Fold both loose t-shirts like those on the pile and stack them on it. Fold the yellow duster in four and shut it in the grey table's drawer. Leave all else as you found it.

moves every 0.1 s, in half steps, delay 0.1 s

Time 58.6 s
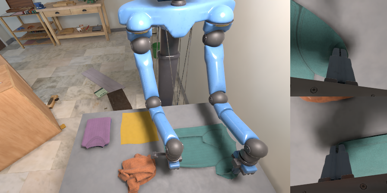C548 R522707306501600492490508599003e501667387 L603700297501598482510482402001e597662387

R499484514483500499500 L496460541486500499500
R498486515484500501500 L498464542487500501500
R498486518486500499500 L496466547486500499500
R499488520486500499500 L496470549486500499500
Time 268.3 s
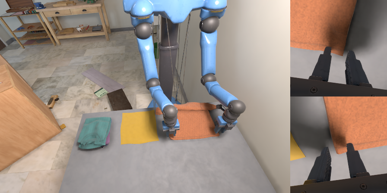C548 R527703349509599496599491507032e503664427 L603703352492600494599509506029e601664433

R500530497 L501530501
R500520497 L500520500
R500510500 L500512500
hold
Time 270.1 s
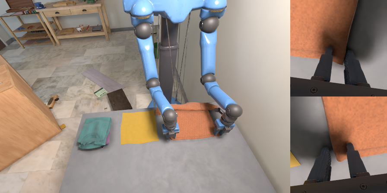C548 R527710349508600495599492507023e503664427 L603710352492600494600508505020e601665434

R510506502500500497486 L492508500501500501492
R508506500 L489508499
R507506499501500499493 L492508500500500500497
R508506500 L492508500
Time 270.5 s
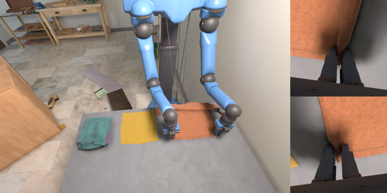C548 R529710349509599496599491507009e503664427 L601710352492600495600508505010e601665434

R506506500500500500497 L494508500500500500497
R506506500 L494508500
R504508499 L494508500501500501495
R504508499 L494508500
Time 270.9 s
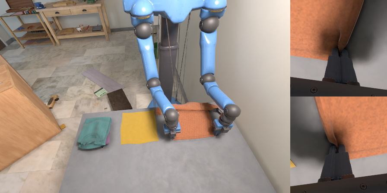C548 R530710349509599496599491507004e503664427 L600710352492600495600508505002e600664434

R506508500 L494508500
hold
hold
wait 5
R500496494 L500496494
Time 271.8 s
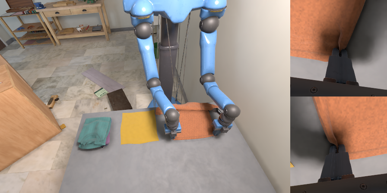C548 R531710349509599495599491507004e504664427 L599710352492600495600508505002e600664434

R501486486 L502486487
R502482472 L504480472
R501482462 L505480461
R502488460 L505488461
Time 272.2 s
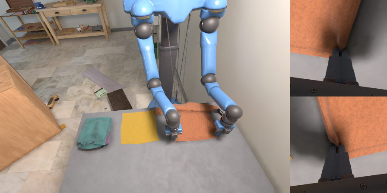C548 R531707343509599496599491507003e505660422 L600707347492600495600509505002e601661428

R502494466 L503494468
L502498482
R500498494
hold
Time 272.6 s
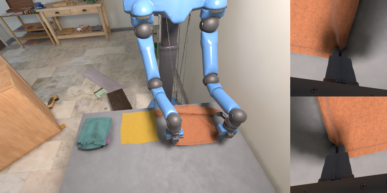C548 R531706339509599496599491507003e505656418 L601706342492600495600509505002e601657424

hold
hold
hold
hold
